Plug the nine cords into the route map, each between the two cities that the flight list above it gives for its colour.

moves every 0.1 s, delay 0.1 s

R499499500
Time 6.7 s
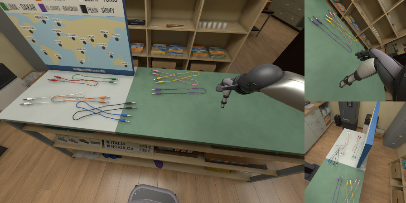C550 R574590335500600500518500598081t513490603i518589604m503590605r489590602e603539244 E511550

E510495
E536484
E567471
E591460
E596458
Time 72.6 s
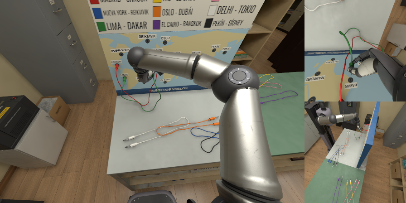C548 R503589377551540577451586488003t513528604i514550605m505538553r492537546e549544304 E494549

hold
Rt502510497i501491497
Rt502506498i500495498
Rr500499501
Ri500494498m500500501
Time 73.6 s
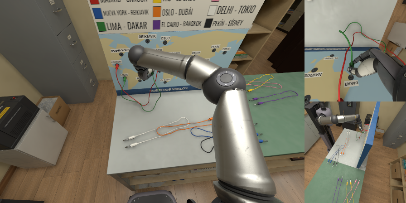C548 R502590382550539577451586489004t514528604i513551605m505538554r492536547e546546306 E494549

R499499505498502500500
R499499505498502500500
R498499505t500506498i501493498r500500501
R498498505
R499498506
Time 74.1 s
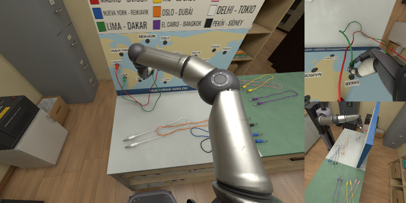C548 R502590384552541575451586488004t514528604i513551605m505538554r492536548e543548306 E494549

R499499505
R499499504
R499499503
R499499502
hold
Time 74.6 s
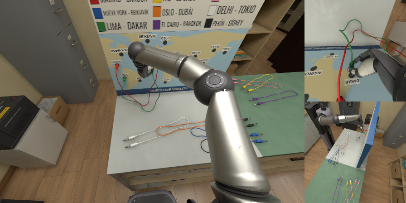C548 R502590386552541575450586488004t513528604i513551605m505538554r492536548e541549306 E494549

hold
hold
hold
R499499501t500510497i502489496
R498499503t500513496i502486495r500500499
hold
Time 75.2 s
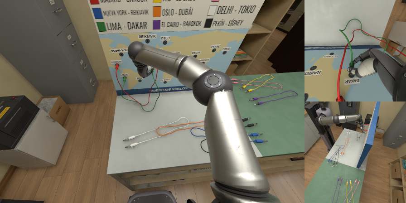C548 R502590387552541575450586488004t513528604i513551605m505538554r492536548e540549307 E494549

R498499502t501514496m500500499
R499499504
R499500507
R500500511
R500500514t500516494i503483493
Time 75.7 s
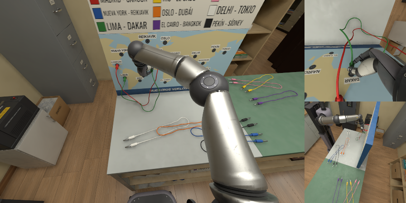C548 R502590389552541575450586487003t514529604i513551605m505538553r492536547e538550307 E494549

R500501515t501519492i504480491
R499501514t501522491i504477490
R500501516t500525489i505475488
R500501518t500527487i506473486
R501502516t499528486i505471484r500501499
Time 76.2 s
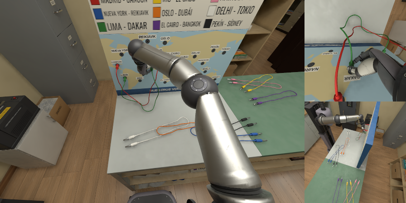C548 R501590394552541575450586487002t516529604i514550605m505538553r492536547e533553309 E494549

hold
hold
hold
hold
R501501504
R501500500
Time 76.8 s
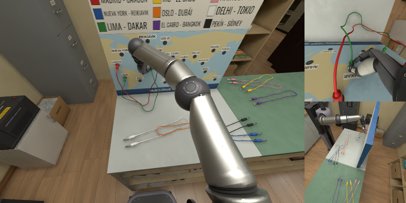C548 R501590396552541575450586487002t516530604i514550605m505538553r492537546e529555309 E494549

R500500497t497527486
R500500496t498521491i504477490
R500499496t499508498i501492498
Rt501500500i500501500
Rt502498500i501502500
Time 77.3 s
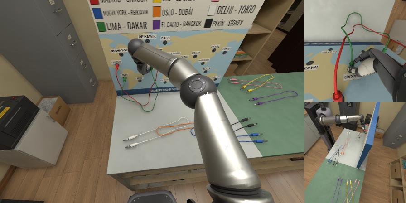C548 R501590393552541575450586488003t515529604i513551605m505538553r492537546e532552307 E494549

Rt502498500i501503500
Rt501497500i500504500
hold
Rt499496500i499501500m500499502r500499502
Rt498497500i499500500m500500505r500499504
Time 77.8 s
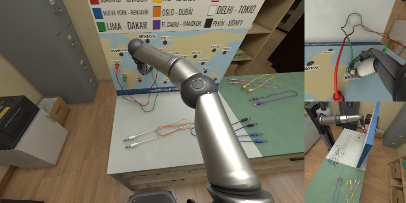C548 R501590393552541575450586488009t516525605i513556605m505538553r492537547e533552307 E494549

Rt498497500i500501500m500500505r500499504
Rt498499500i500501500m500498504r500499505
Rt498499500m500499505r500499504
Rr500499504
Rm500501503r500499503
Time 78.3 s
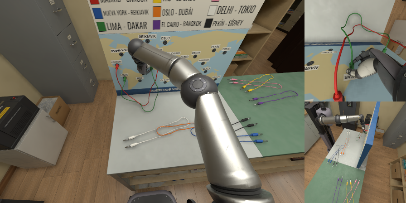C548 R501590393552541575450586488012t513522605i513557605m505536560r492535553e533552307 E494549

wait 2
R497497494t500498500i500502500m500500501
R494495488
R489491478e511490498
R487488468
R486488455498503505500
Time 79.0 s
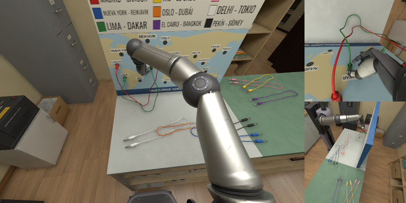C548 R500589390552541575451586488015t513520605i513559605m505536562r492534556e534550307 E494549

R489489443495508510500
R493494435491513517500e537482492
R498499432488517521500e542487492
R502504433485520524500e545495493
R505507437483522526500
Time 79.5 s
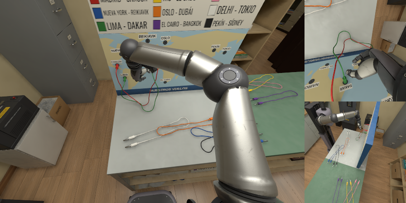C548 R496586370553553566437577488015t513520605i513559605m505536562r492534556e546543304 E494549

R508509444482524526500
R509510452482525526500
R510511463482527525500
R510511474482527524500
R509511486483527522500e530519495
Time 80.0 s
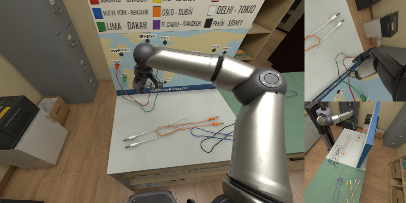C548 R498590349546579539415552496015t513520605i513559605m505536562r492534556e564544301 E494549

R509510495484526520500
R507508502487523517500
R506506505490519514500
R503503504494513509500
hold
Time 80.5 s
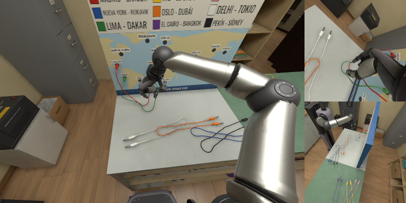C548 R501595344528596505406526521015t513520605i513559605m505536562r492534556e573550299 E494549

hold
hold
hold
hold
B500497500
B500490500
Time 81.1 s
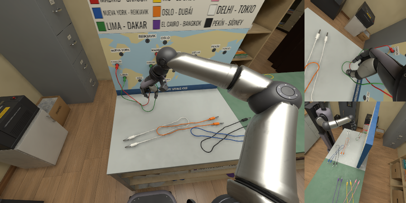C548 R502596345524597501406523527015t513520605i513559605m505536562r492534556e574551299 E494549

B500483500
B500476500
B500470500
B500463500
B500457500
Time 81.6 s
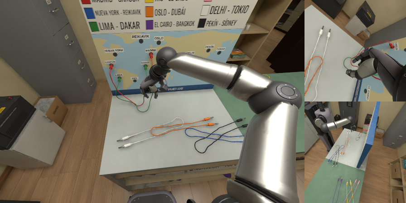C548 R502596345524597501406523527015t513520605i513559605m505536562r492534556e575551299 E494549

B500452500
B500447500
B499442500
B499438500
B500434500
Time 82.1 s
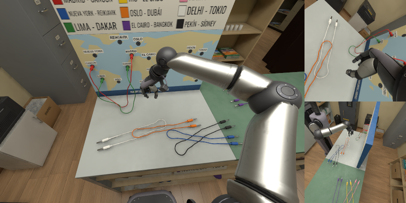C548 R502596345524597501406523527015t513520605i513559605m505536562r492534556e575551299 E494549

B500431500
B500429500
B499427500
B500426500
B500425500
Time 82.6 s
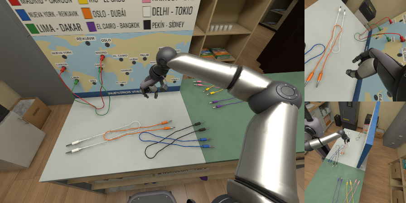C548 R502596345524597501406523526015t513520605i513559605m505536562r492534556e574551298 E494549

B500426500
B499427500
B499429500
B500431500
B500433500
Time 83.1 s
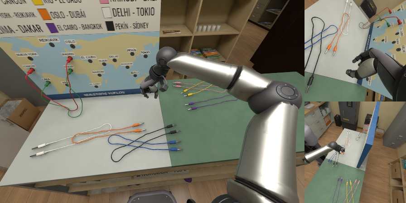C548 R502596345524597501406523526015t513520605i513559605m505536562r492534556e574551299 E494549

B500437500
B500441500
B500446500
B499451500
B499457500
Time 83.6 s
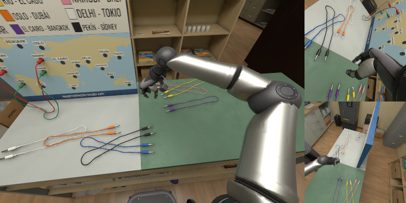C548 R501596345524597501406523526015t513520605i513559605m505536562r492534556e574551299 E494549

B500463500
B500469500
B500475500
B500482500
B500489500
